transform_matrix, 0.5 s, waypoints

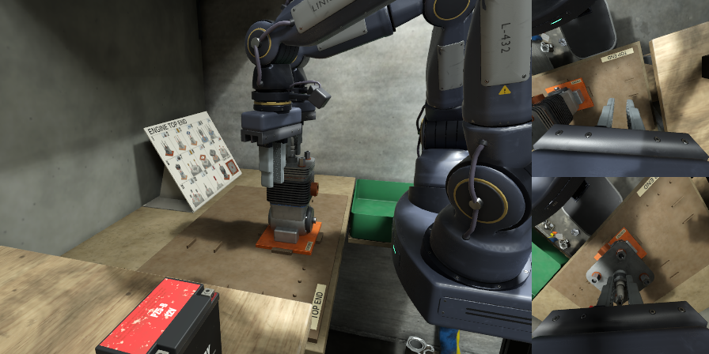R 428 -51 1043, 0 0 -100, 62 79 0, 20. L 406 189 1051, 0 0 -100, 37 93 0, 21. Base. Camera 242 742 1242, 29 -91 -31, -95 -30 -1
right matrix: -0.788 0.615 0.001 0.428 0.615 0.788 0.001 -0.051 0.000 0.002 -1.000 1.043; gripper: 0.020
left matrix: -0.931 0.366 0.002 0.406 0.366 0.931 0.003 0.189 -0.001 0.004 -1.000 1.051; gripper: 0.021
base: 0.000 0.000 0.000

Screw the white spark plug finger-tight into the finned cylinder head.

right matrix: 0.247 0.969 0.000 0.428 0.969 -0.247 -0.001 -0.052 -0.001 0.000 -1.000 1.044; gripper: 0.010
left matrix: -0.931 0.366 0.003 0.406 0.366 0.931 0.003 0.189 -0.001 0.004 -1.000 1.051
